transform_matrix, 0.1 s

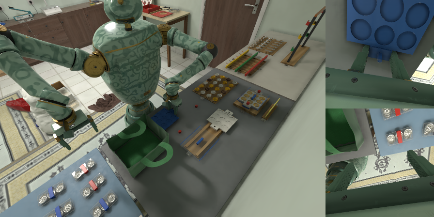R 310 -456 215, 0 0 -100, 0 -100 0, 110. L 348 43 18, 1 0 -100, -100 -3 -1, 43. Base. Camera 811 -423 741, -53 44 -73, 68 73 -6
right matrix: 1.000 -0.001 0.000 0.310 -0.001 -1.000 0.001 -0.456 0.000 -0.001 -1.000 0.215; gripper: 0.110
left matrix: 0.030 -1.000 0.008 0.348 -1.000 -0.030 0.000 0.043 0.000 -0.008 -1.000 0.018; gripper: 0.043
base: 0.000 0.000 0.000

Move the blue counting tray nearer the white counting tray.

right matrix: 1.000 -0.001 0.001 0.310 -0.001 -1.000 0.001 -0.456 0.001 -0.001 -1.000 0.215
left matrix: 0.026 -1.000 0.003 0.352 -1.000 -0.026 -0.002 0.075 0.002 -0.003 -1.000 0.032; gripper: 0.030
